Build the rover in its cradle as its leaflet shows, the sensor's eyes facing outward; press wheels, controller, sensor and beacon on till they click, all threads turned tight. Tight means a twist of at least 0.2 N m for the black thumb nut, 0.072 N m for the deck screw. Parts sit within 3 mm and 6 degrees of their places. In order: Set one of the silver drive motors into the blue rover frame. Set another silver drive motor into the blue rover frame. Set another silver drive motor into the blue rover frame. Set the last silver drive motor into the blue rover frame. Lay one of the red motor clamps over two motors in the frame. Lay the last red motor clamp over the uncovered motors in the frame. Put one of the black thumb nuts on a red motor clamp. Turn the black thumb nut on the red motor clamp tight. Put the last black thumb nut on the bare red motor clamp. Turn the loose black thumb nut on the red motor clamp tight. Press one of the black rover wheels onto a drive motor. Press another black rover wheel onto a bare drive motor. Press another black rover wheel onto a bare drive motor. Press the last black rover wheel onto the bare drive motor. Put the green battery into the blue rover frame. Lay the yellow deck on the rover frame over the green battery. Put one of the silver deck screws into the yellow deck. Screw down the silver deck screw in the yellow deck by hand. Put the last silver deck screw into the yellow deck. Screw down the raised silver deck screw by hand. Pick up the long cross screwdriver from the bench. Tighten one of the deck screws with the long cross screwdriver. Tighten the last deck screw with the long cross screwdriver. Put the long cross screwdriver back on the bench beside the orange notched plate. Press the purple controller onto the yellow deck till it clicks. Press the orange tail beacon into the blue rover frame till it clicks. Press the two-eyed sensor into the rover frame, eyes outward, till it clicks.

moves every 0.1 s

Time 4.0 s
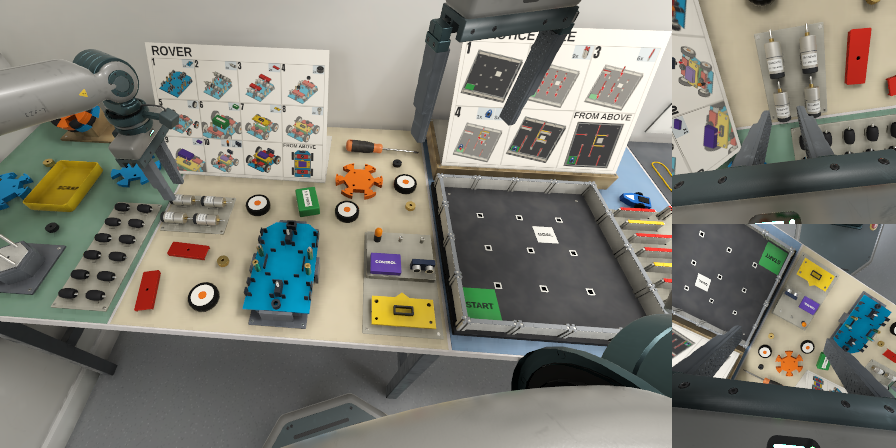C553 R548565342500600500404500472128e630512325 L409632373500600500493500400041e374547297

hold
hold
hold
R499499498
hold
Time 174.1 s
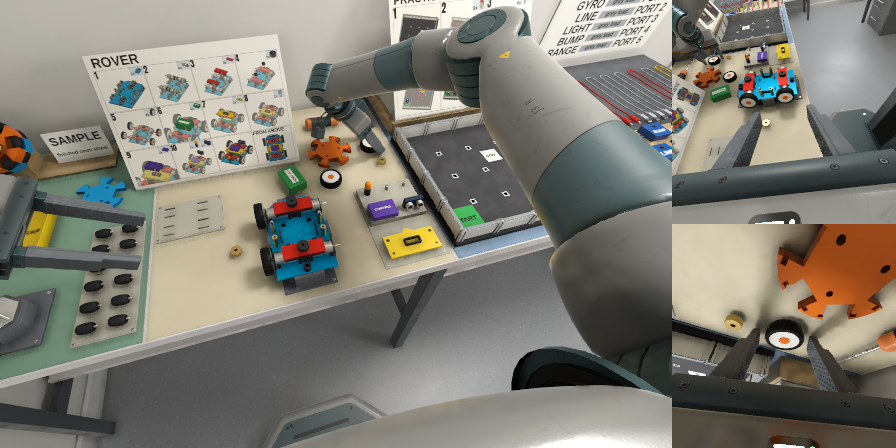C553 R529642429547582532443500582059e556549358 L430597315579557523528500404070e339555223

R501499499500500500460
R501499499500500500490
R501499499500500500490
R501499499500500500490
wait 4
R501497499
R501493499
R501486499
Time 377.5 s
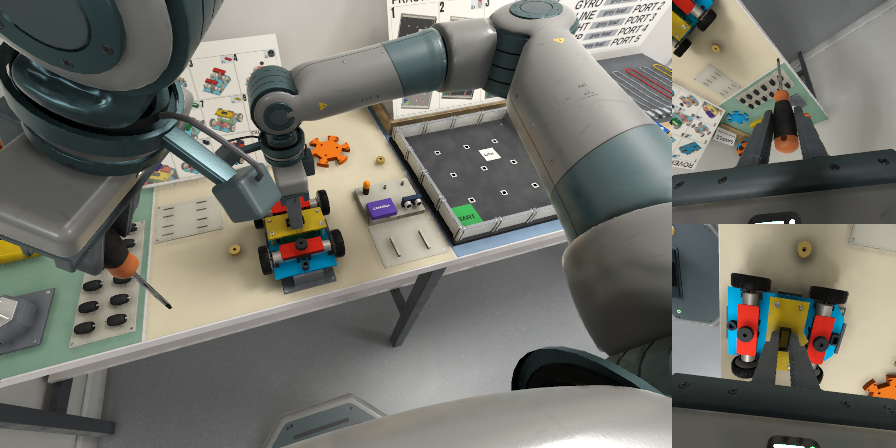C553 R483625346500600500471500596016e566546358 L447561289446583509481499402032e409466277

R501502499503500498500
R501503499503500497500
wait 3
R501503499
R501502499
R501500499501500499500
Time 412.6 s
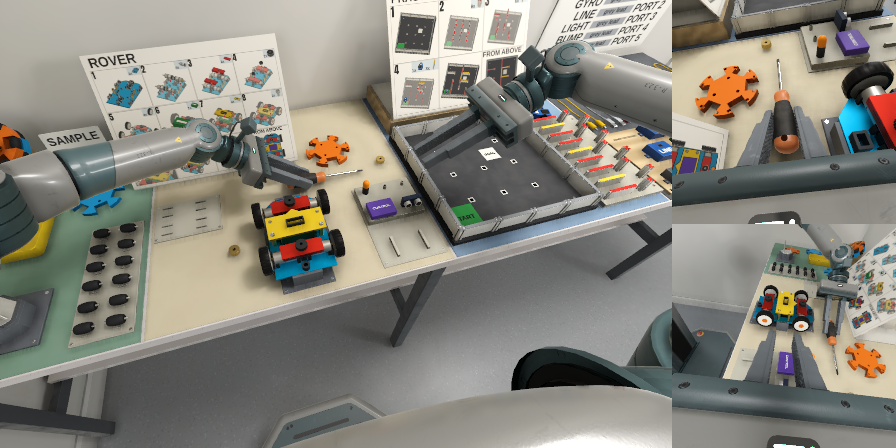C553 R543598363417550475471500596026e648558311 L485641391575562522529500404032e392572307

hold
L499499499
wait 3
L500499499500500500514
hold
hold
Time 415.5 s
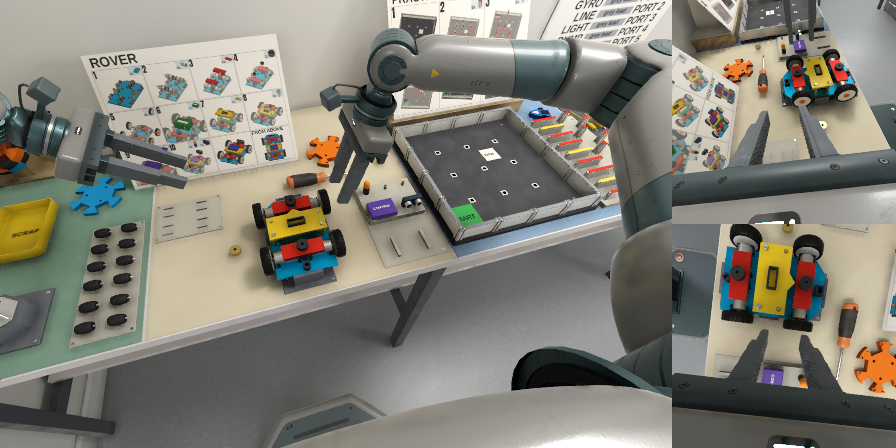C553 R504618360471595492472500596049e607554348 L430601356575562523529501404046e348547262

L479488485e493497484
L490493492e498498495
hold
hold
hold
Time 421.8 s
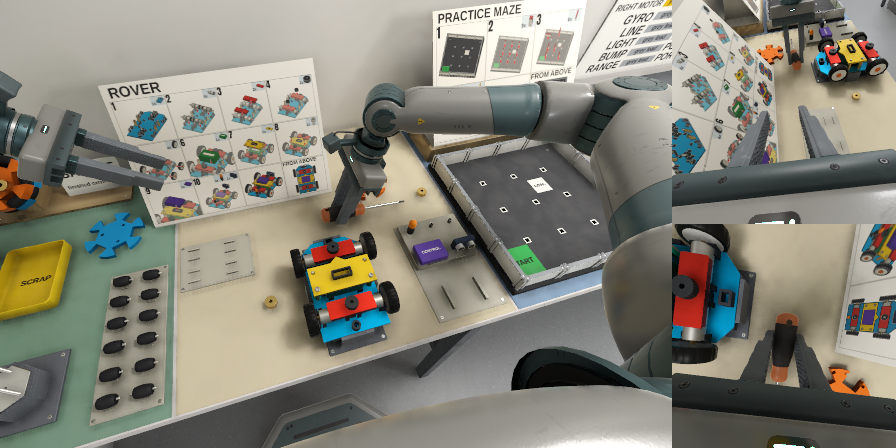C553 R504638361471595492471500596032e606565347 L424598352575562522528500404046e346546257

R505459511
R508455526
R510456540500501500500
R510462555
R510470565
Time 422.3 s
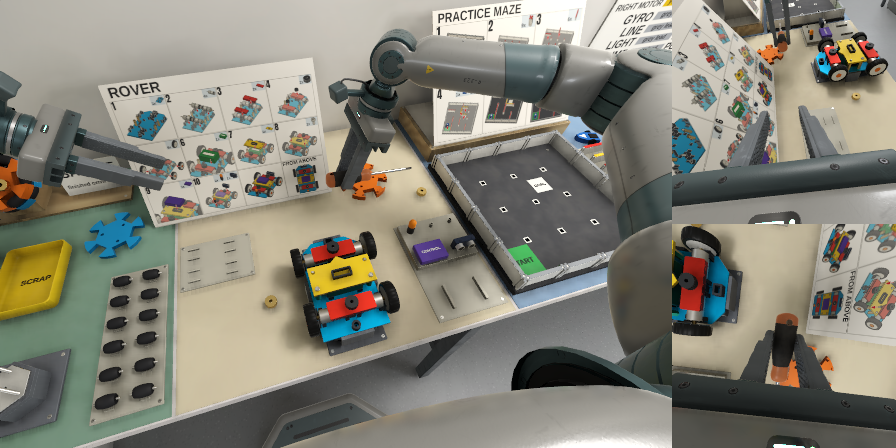C553 R507622375471595491472500596032e606556348 L424598352575562522528500404046e346546257

R509481570
R508492572
R507506571
R506518570
R506528567
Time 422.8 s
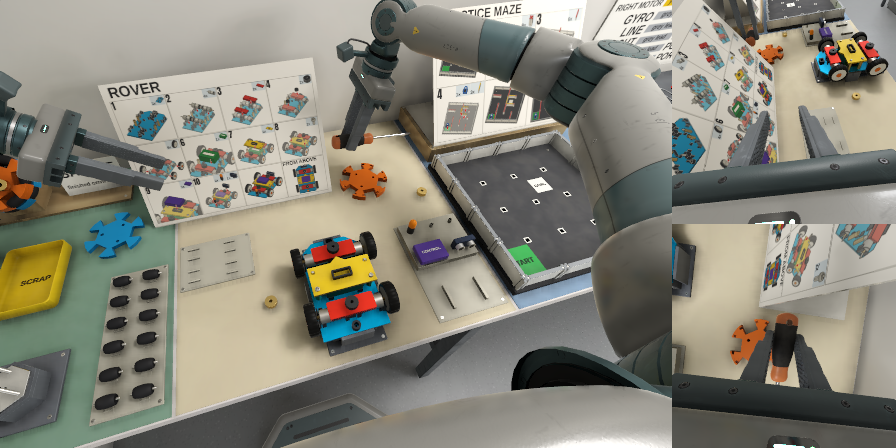C553 R510622404471595490472501596032e594556352 L424598352575562522528500404046e346546257

R506533562
R505535550502501499500
R504534536
R503528521
R502520510
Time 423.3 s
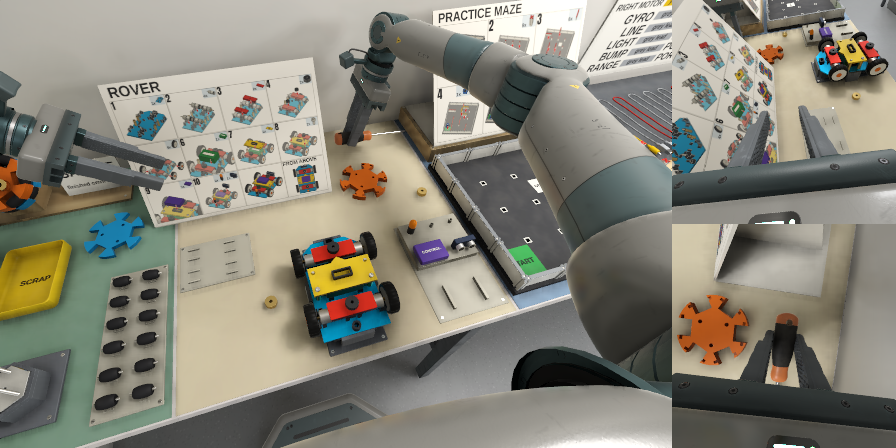C553 R511634422471595491473501596032e578562356 L424598352575562522528500404046e346546256

R501512503
R501505500
hold
hold
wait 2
R501500498
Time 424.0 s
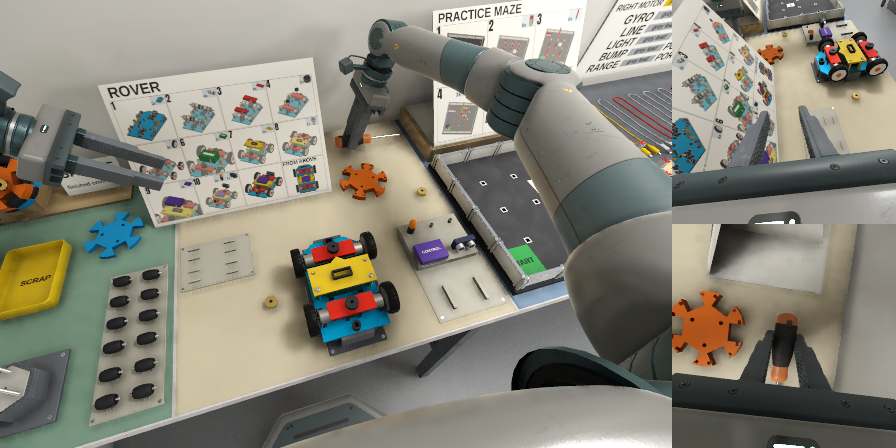C553 R511637422472596492473500596032e577563356 L424598352575562522528500404046e346546257

R501503498
R501506499
R501510499
R500512499
R500511499
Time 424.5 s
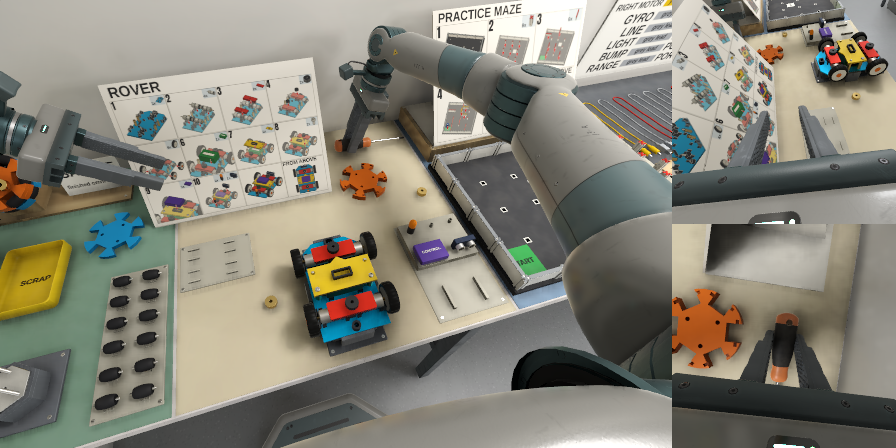C553 R511641422471595492473500596032e576565355 L424598352575562522528500404046e346546257

R500508499
R501504499
hold
hold
hold
R501499499500500500510
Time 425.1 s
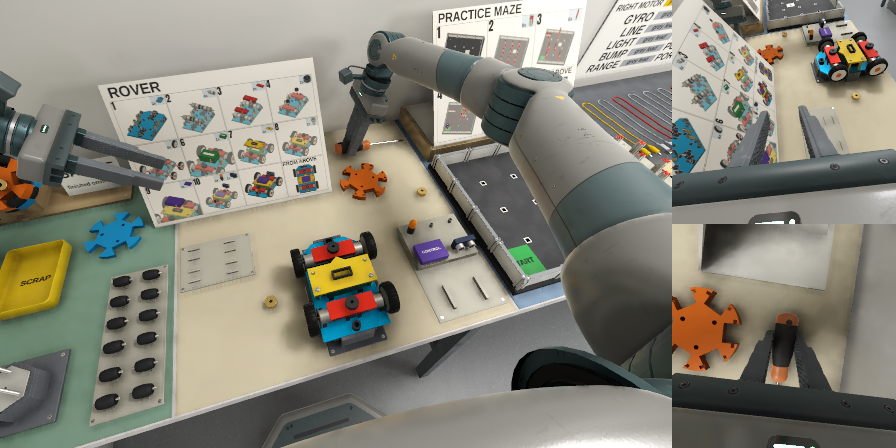C553 R511642422471595492473500596032e575566355 L424598352575562522528500404046e346546257

R501499499500500500508
hold
hold
R501498498
R502495499
R503491499
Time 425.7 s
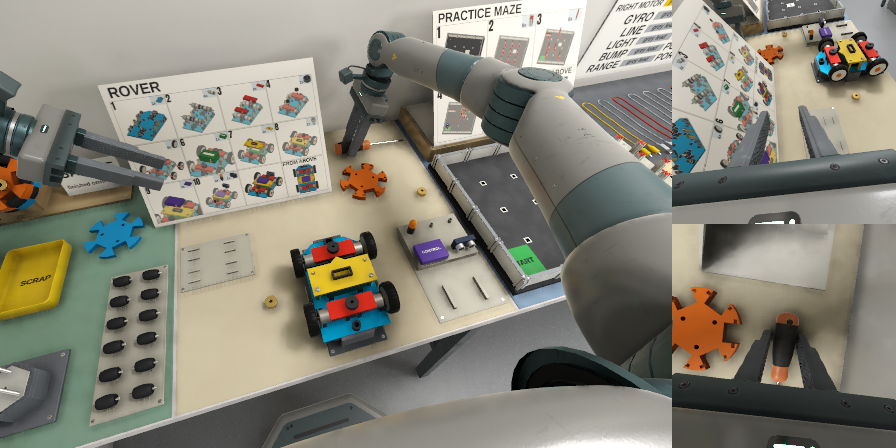C553 R512642422471596492473500596040e576566355 L424598352575562522528500404046e346546257

R505484500
R507479498
R509475494
R511476484501500498500e522485498
R513478469501500496500e534483495
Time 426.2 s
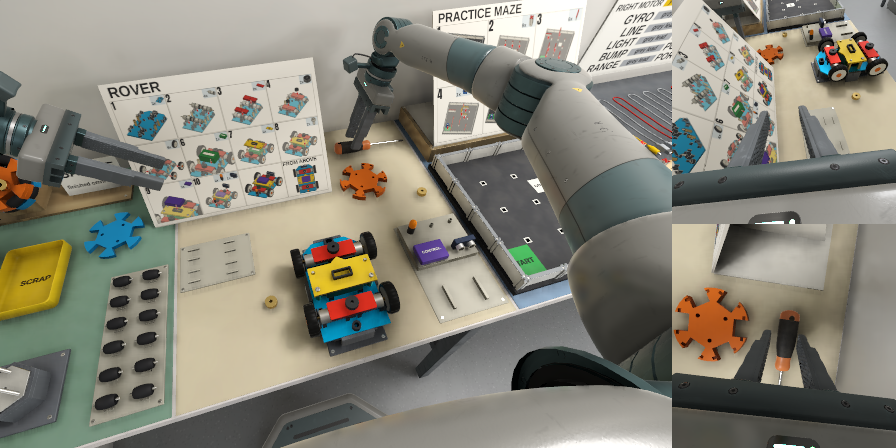C553 R514635421472596492473500596040e581562355 L424598352575562522528500404046e346546257

R515482453502500493521
R517487440502499492500
R519489432502499491500
R520491429502499490500
R520491427502499490500
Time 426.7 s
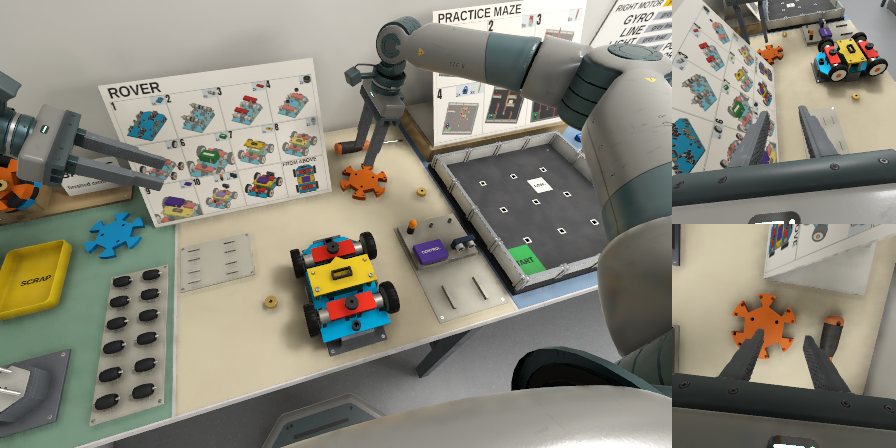C553 R521629399483598496472499596061e600556350 L424598352575562522528500404046e346546257

R520491427502500490500
R519492429501500490500
R518492433501500490500
R515492443501499492500e512491494
R512494456501499494500
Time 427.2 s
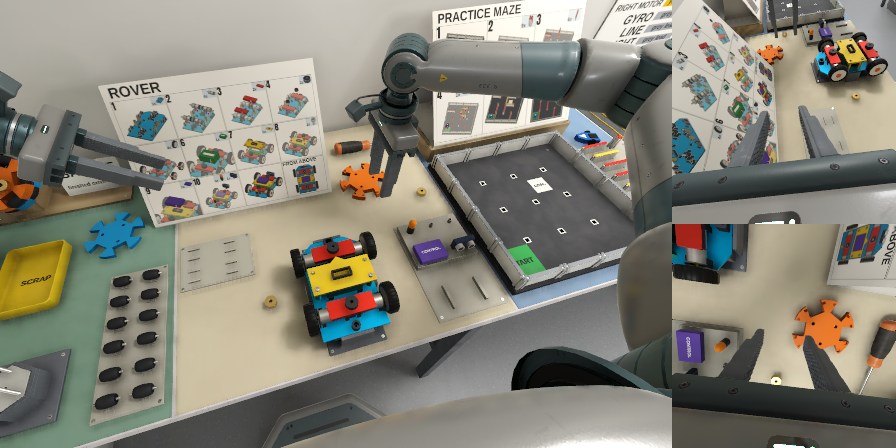C553 R528626372496600500472499596061e611552345 L424598352575562522528500404046e346546257

R508496472500499496500
R505498485
hold
hold
hold
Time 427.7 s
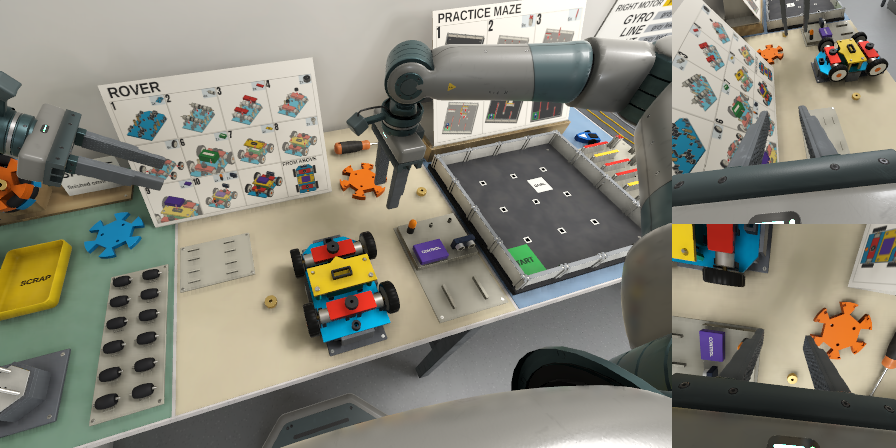C553 R530625365500600500471500596061e613550344 L424598352575562522528500404046e346546257

hold
B496499500
B486494500
B472488500
B459483500
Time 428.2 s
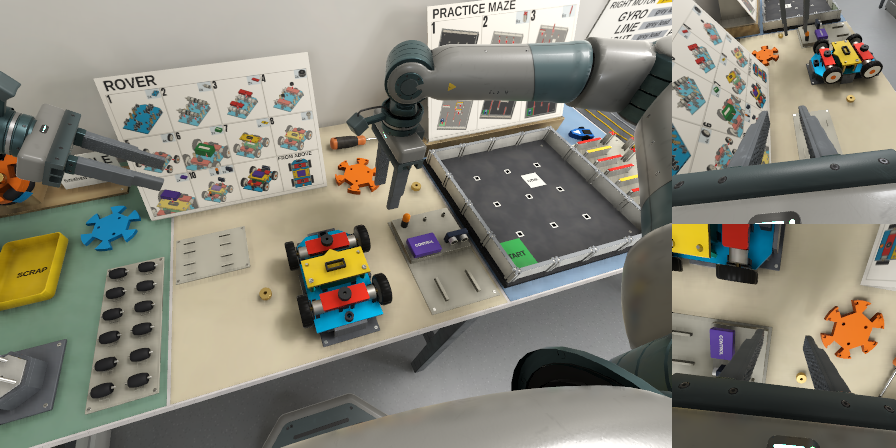C553 R531625364500600499471501596061e613550345 L425599351576562522528499404046e346545257

B450480499
B448479499
B453481500
B462485500
B475490500
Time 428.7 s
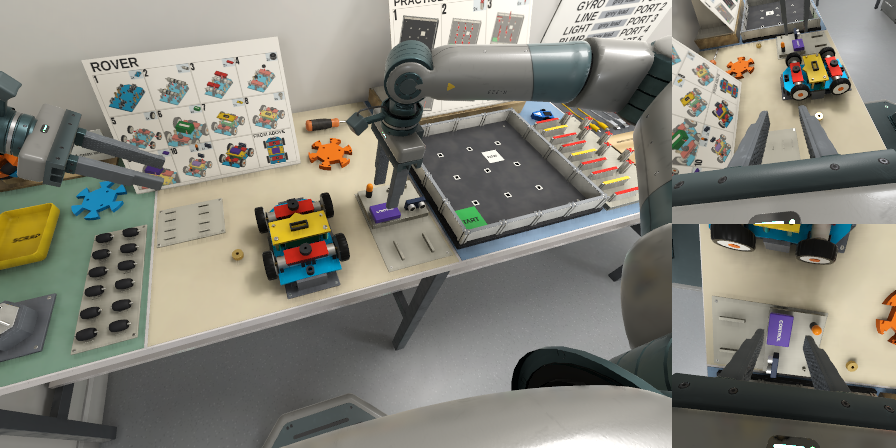C553 R530625366499600500471500596061e611551347 L424598353575562523529500404046e344546259

B490496500
hold
hold
hold
hold
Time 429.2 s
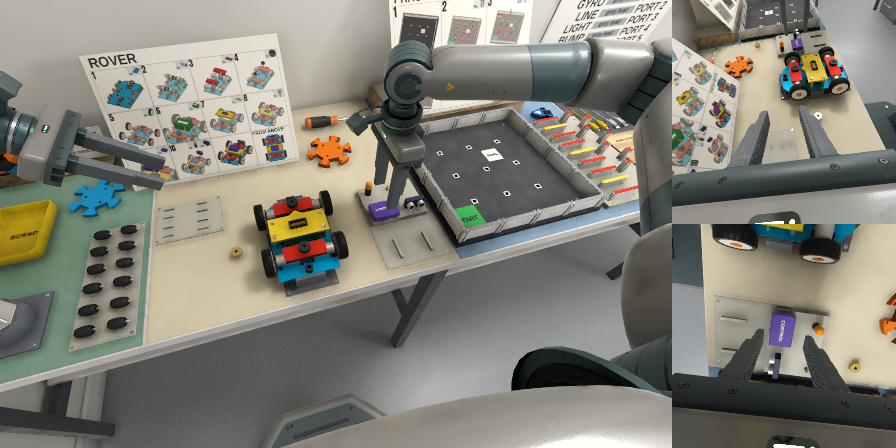C553 R530625365500600500471500596061e613550344 L424598352575562522528500404046e346546257

hold
hold
hold
hold
R500499499
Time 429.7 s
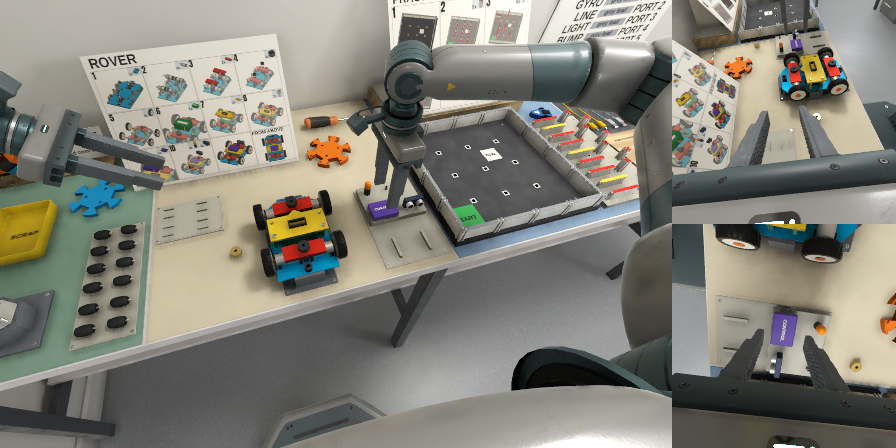C553 R530625365500600500471500596061e613550344 L424598352575562522528500404046e346546257

hold
hold
hold
R501504499
R501510499
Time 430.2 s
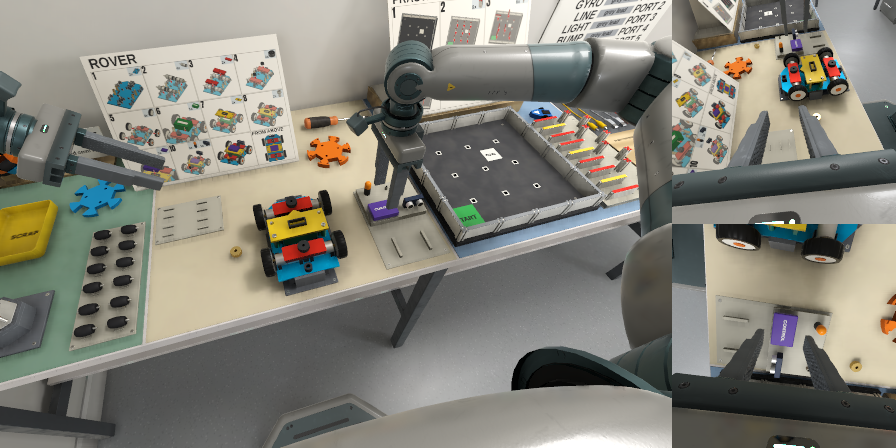C553 R530626365500600500471500596061e613550345 L424598352575562522528500404046e346546257

R501520499
R501527500
R501530500
R501529499
R501522500
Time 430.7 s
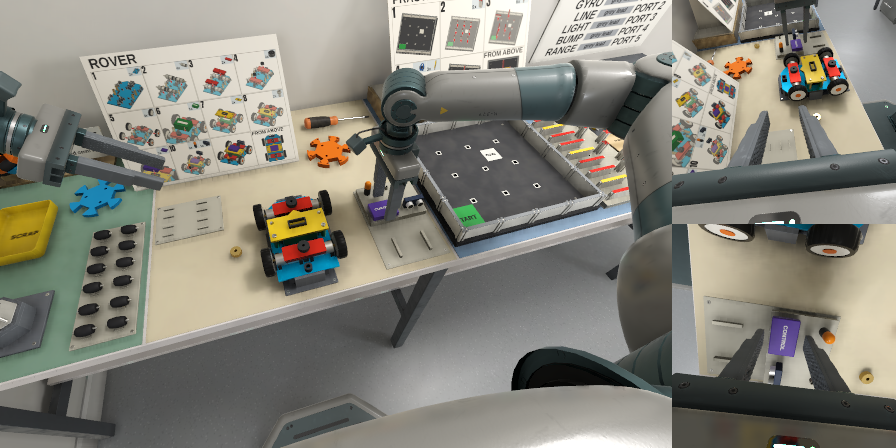C553 R530637365500600500471500596061e612556344 L424598352575562522528500404046e346546257

R501515499
R501508499
hold
R500501499
hold
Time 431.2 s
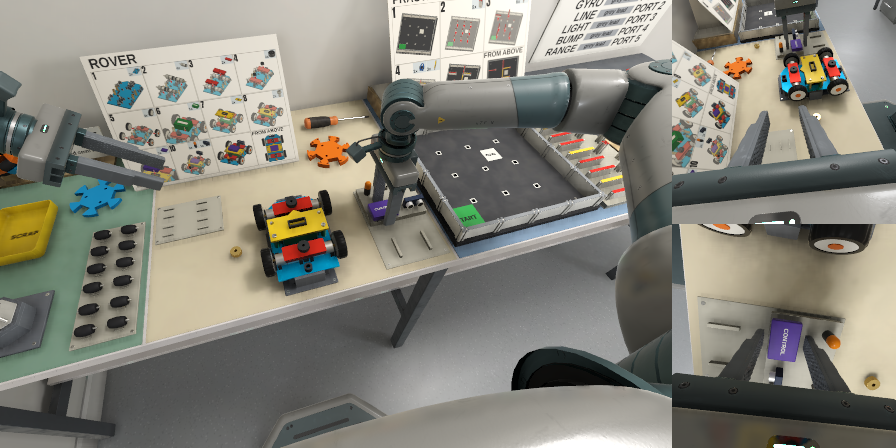C553 R530640365500600500471500596061e612558344 L424598352575562522528500404046e346546257

R500499500500500500460
R500499499500500500460
R501499499500500500460
R501499499500500500490
R501499499500500500490
R500499499500500500490
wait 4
R501497499
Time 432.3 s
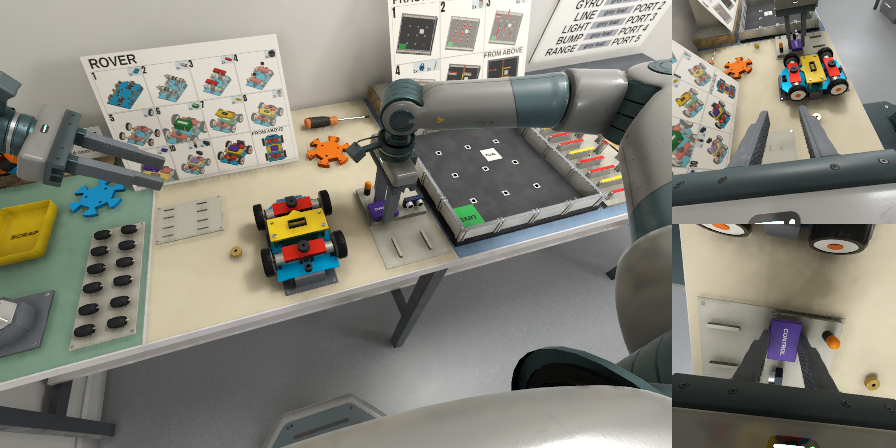C553 R530640365500600500471500596043e612558344 L424598352575562522528500404046e346546257

R501494499
R501489499
R500485499
R496480497
R489475495
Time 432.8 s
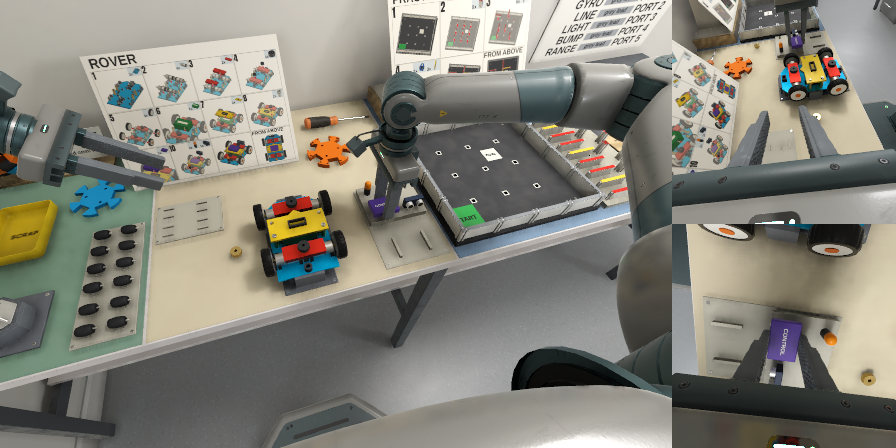C553 R530636364500600500471500596043e612556344 L424598352575562522528500404046e346546257

R475469489e480483512
R462465483
R449465477
R440467474
R434475471
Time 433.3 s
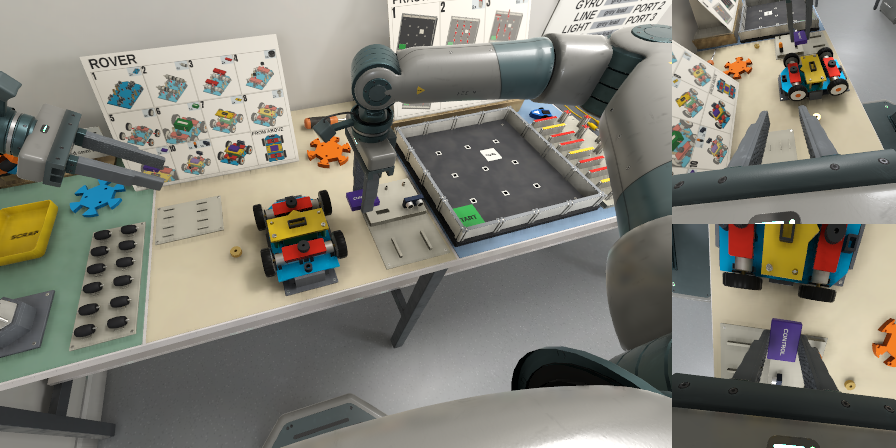C553 R515623358500600500471500596043e599550351 L424598352575562522528500404046e346546257

R432483470
R433491470
R438495472e435497513
R450498477
R465498483
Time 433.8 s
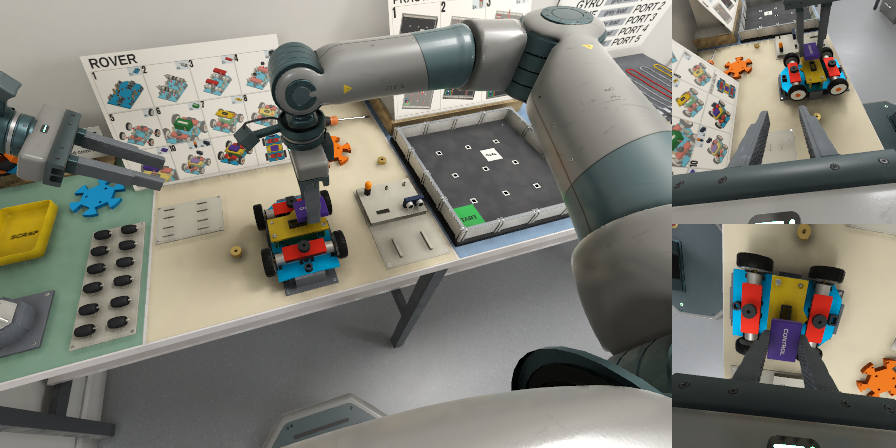C553 R489619347501600500471500596043e573548357 L424598352575562522528500404046e346546257

R481499490
hold
hold
hold
hold
R501500499
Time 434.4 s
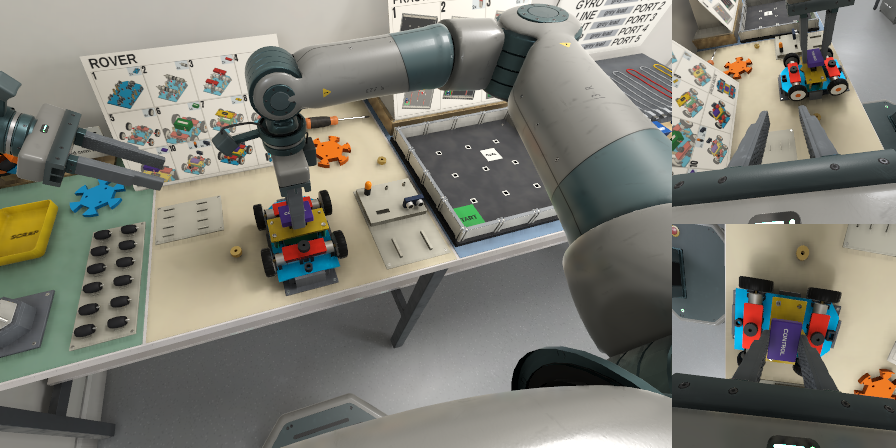C553 R484619344500600500471500596043e568548358 L424598352575562522528500404046e346546257

R501501500
R501503500500499501500
R501506500
R501509500500500502500
R501510500
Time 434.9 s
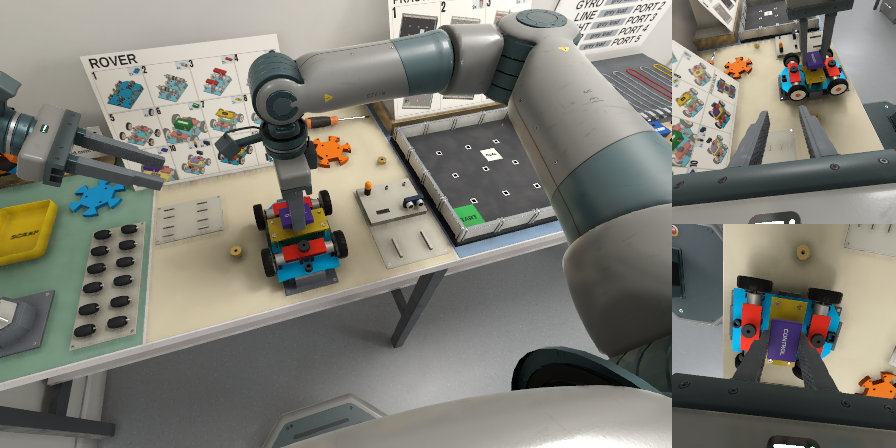C553 R484621345499600500471500596043e568549358 L424598352575562522528500404046e346546257

R501509499
R501507499
hold
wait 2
R501503499
R501506499
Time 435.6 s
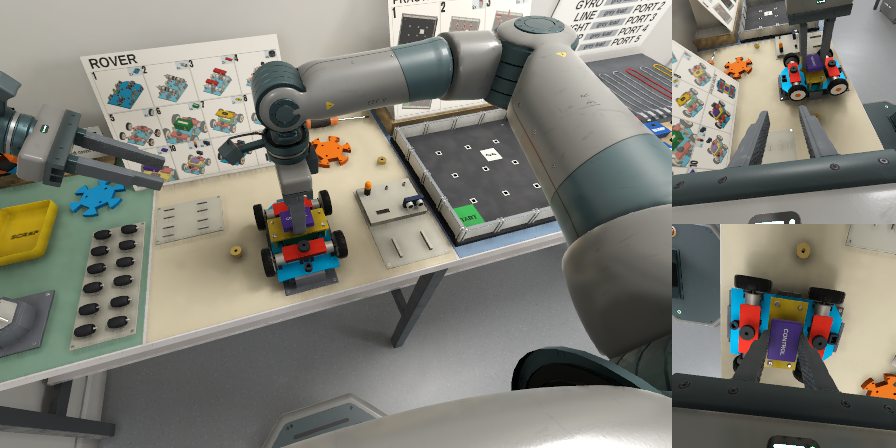C553 R484623345499600500471500596043e569551358 L424598352575562522528500404046e346546257

R501510499
R501514499
R501516499
R501518499
hold
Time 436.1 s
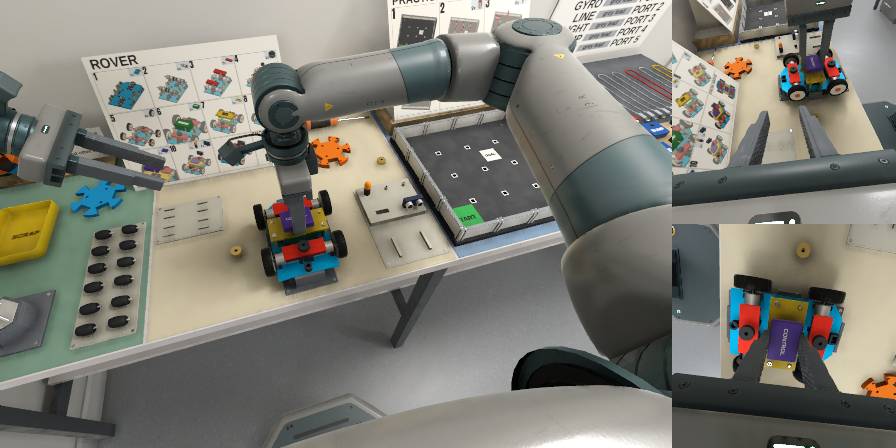C553 R484624346499600500471500596043e568552359 L424598353575562522528500404046e346546258

R501518499
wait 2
R501515499
R501511499
R501506499
R501501499
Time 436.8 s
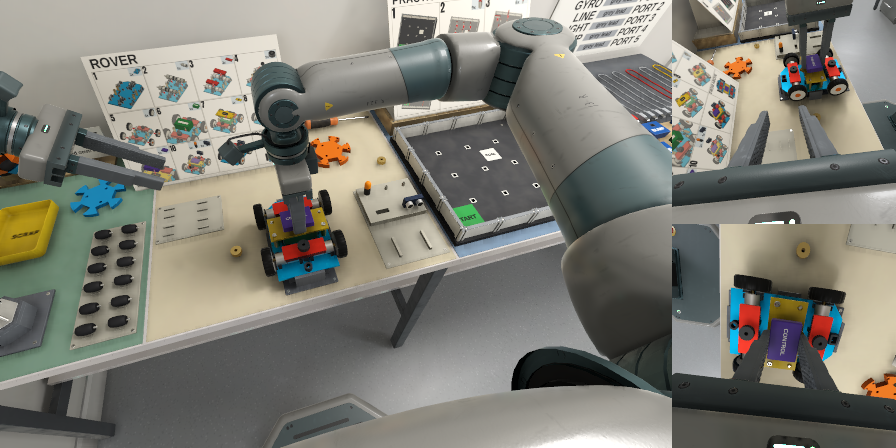C553 R484623345499600500471500596043e568551358 L424598353575562522528500404046e346546258

R501498499
R501496499
hold
hold
hold
R500498499
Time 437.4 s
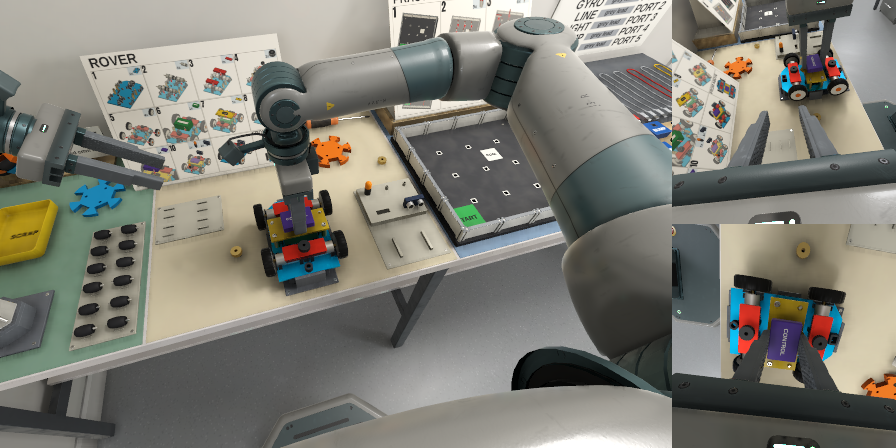C553 R484623345499600500471500596043e569551358 L424598352575562522528500404046e346546257

R500499499
hold
R501499499499500501510
hold
R501500499
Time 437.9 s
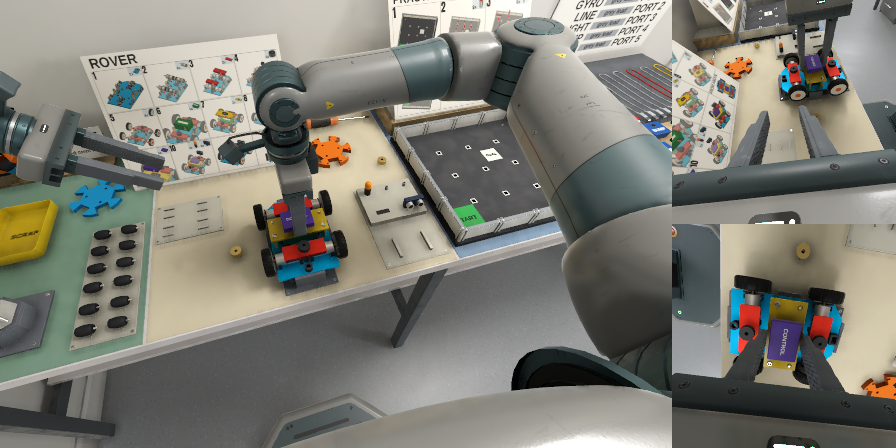C553 R484623345498600499471500596053e569551358 L424598352575562522528500404046e346546257

R501501499500500500500
R501500499
R501497499
R502493499
R502487500
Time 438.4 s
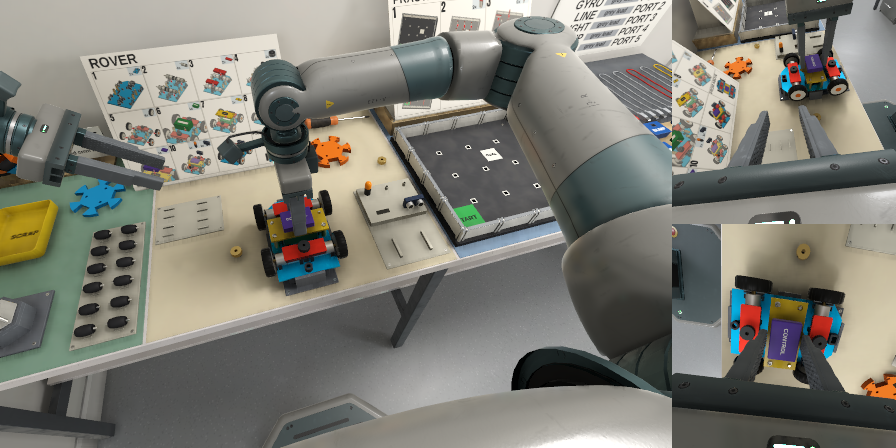C553 R484622345499600499471500596053e569551358 L424598352575562522528500404046e346546257

R503482501500501500500
R506480504500506500500
R513482509500513500480
R524489520500527500500
R536498531500541500500
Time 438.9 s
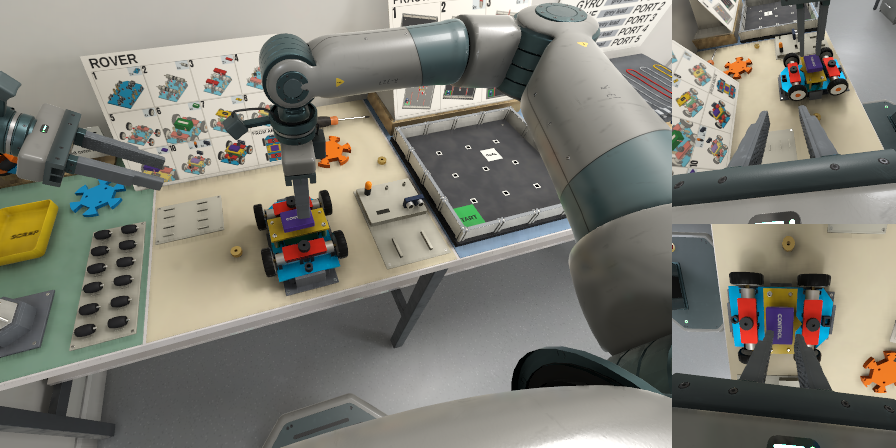C553 R488616349498600500489500599033e573547358 L424598352575562522528500404046e346546257

R547506540499553499500e544501493
R553511545499560499500
R555514548500564499500
R555515548500564499500
R554515546501562499500
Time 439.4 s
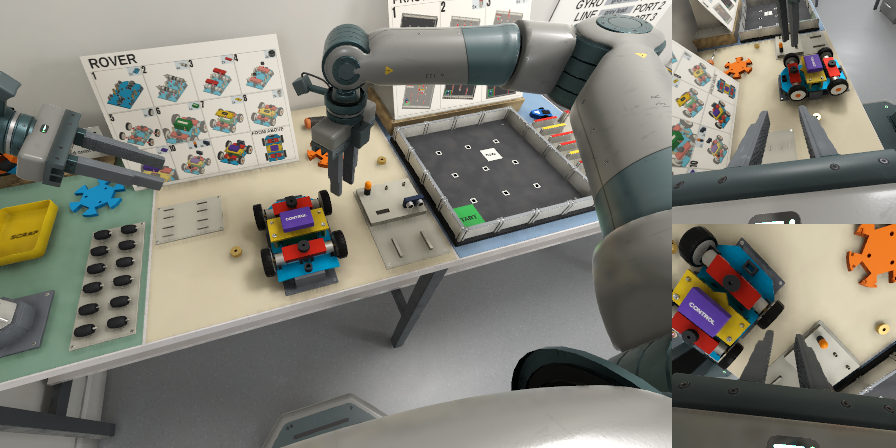C553 R509621368499600499567501574033e591549354 L424598352575562522528500404046e346546257

R550514543501557499500
R539512533501545499500
R528509523501531499500
R515504513501518499500
hold
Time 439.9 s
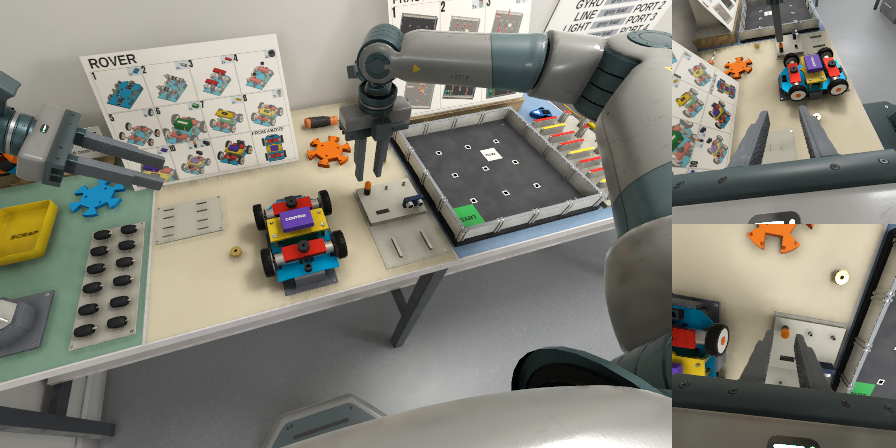C553 R522625379500600500595500530033e601552350 L424598352575562522528500404046e346546257

hold
hold
hold
R501502498
R501506498500499501500
R501513497
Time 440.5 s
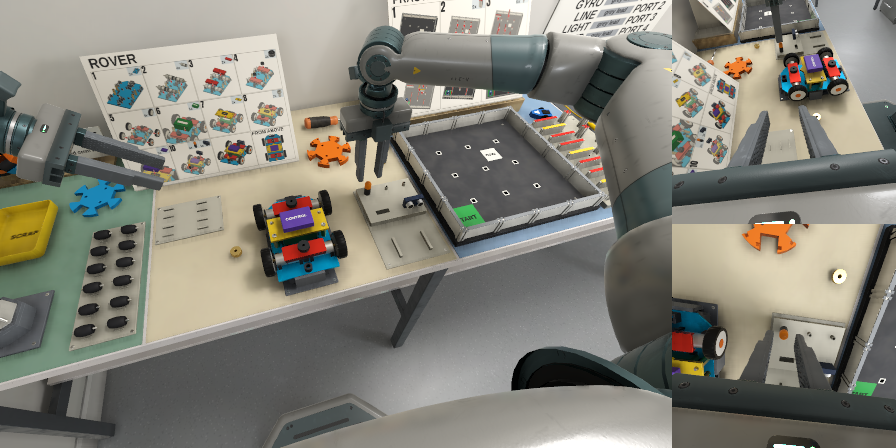C553 R522626379500600500596500529033e602552350 L424598352575562522528500404046e346546257

R501518497
R501521497e499508500
R501520498
R501516499
R501511499
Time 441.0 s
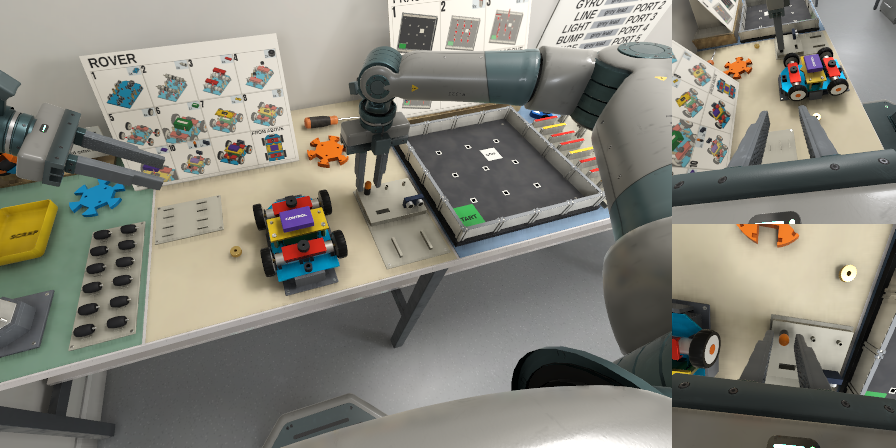C553 R522634379500600500596500529033e602555350 L424598352575562522528500404046e346546257

hold
hold
R500500499
R500499499500500500467
hold
hold
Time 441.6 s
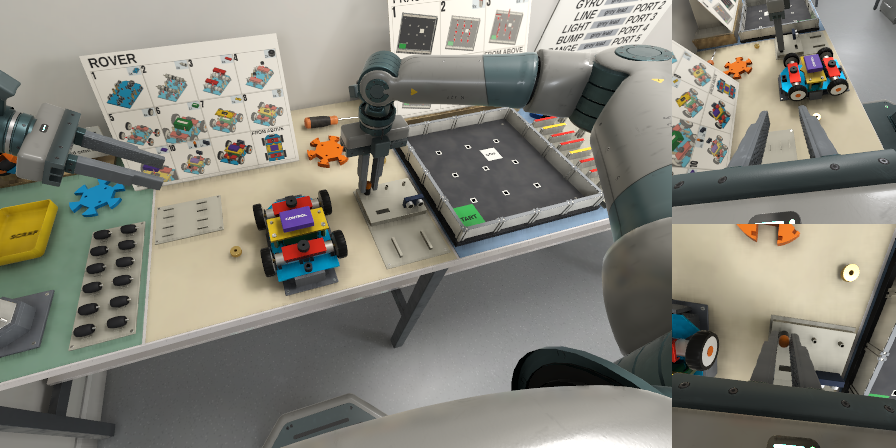C553 R522635379500600500596500530015e602556350 L424598352575562522528500404046e346546257

hold
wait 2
R501497499
R501494499
R501489499
R500484498
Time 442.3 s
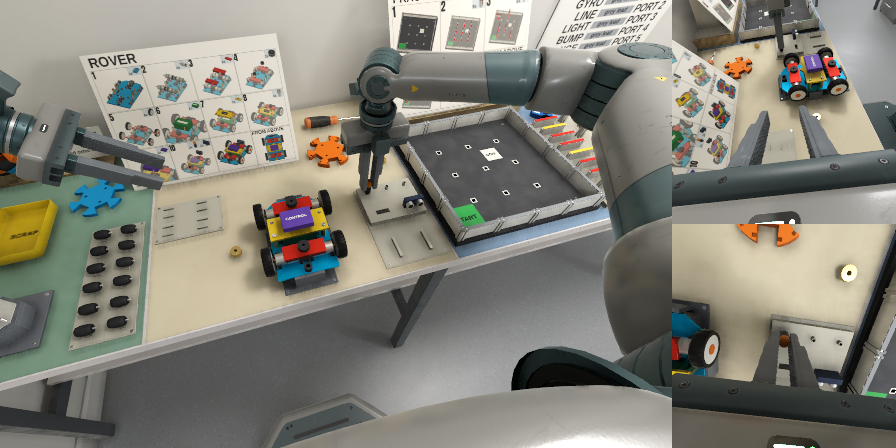C553 R522633379500600500596500529015e602555350 L424598352575562522528500404046e346546257

R497479494
R494475487
R486473474
R478473460
R470474447
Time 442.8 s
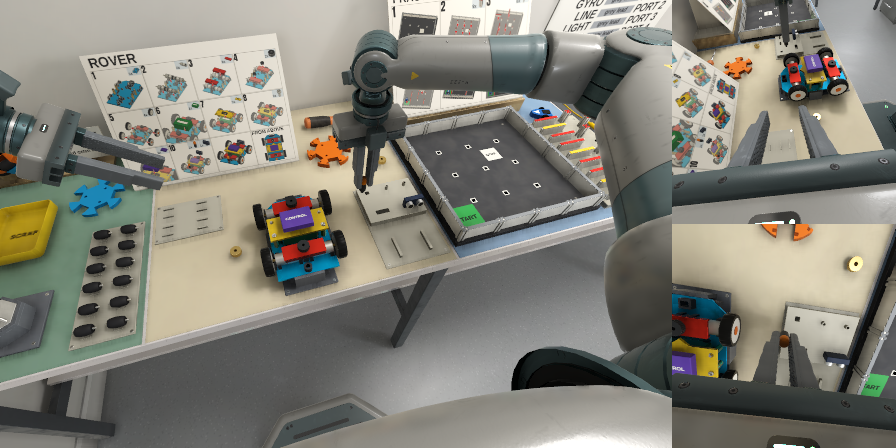C553 R517623370500600501596500529015e601551350 L424598352575562522528500404046e346546257

R466474440
R464476436499500500500
R463477434e463488513
R462482432e457488513 Le501499502
R463487432
